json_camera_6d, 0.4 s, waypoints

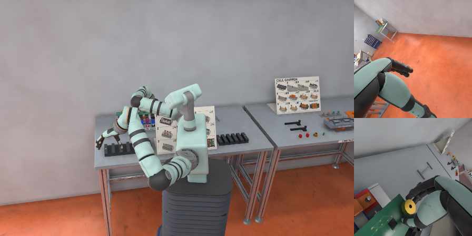R -153 -60 2303, -4 86 52, 94 -15 32, 26, tips 8 19 104, 21 57 106, 5 59 106. L -298 130 1360, -4 85 52, 100 6 -2, 81, tips 13 10 103, 18 -89 104, 3 -90 105. Base. Camera 1287, 4 -85 -52
{"right": {"position": [-0.153, -0.060, 2.303], "rotation": [-0.350, -0.497, 0.794, 0.936, -0.148, 0.320], "gripper": 0.026, "thumb": [0.008, 0.019, 0.104], "index": [0.021, 0.057, 0.106], "middle": [0.005, 0.059, 0.106]}, "left": {"position": [-0.298, 0.130, 1.360], "rotation": [0.043, -0.516, 0.855, 0.998, 0.057, -0.016], "gripper": 0.081, "thumb": [0.013, 0.010, 0.103], "index": [0.018, -0.089, 0.104], "middle": [0.003, -0.090, 0.105]}, "base": [0.000, 0.000, 0.000]}

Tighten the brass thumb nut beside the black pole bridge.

{"right": {"position": [-0.152, -0.061, 2.303], "rotation": [-0.589, -0.444, 0.675, 0.807, -0.285, 0.517], "gripper": 0.030, "thumb": [0.013, 0.018, 0.104], "index": [0.020, 0.061, 0.105], "middle": [0.005, 0.060, 0.106]}, "left": {"position": [-0.297, 0.130, 1.360], "rotation": [0.042, -0.520, 0.853, 0.998, 0.053, -0.016], "gripper": 0.081, "thumb": [0.013, 0.010, 0.103], "index": [0.018, -0.089, 0.104], "middle": [0.003, -0.090, 0.105]}, "base": [0.000, 0.000, 0.000]}
